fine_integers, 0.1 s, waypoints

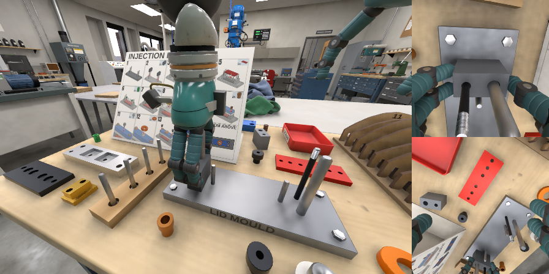R 450 -237 1056, 6 6 -100, -96 -26 -7, 107, tips 0 -63 146, 12 61 147, -12 61 147. L 404 22 910, 7 -2 -100, 95 -29 8, 54, tips 0 36 145, 12 -35 147, -12 -35 147. Base. Head 2 27. Camera 200 3 1069, 89 3 -45, 4 -100 0
44993,-23667,105644,-24251,18636,-145,10717,0,-6299,14568,1151,6127,14686,-1151,6128,14685,40386,2228,91015,24791,18292,737,5414,0,3589,14524,1151,-3535,14660,-1152,-3535,14655,0,0,0,365,4714

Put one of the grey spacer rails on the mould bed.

47183,-21647,105659,-23548,18968,-243,9732,0,-5827,14595,1151,5271,14712,-1152,5272,14712,40387,2234,91929,24774,18284,753,5649,0,3789,14509,1151,-3735,14658,-1151,-3735,14652,-5,-28,1,360,4711
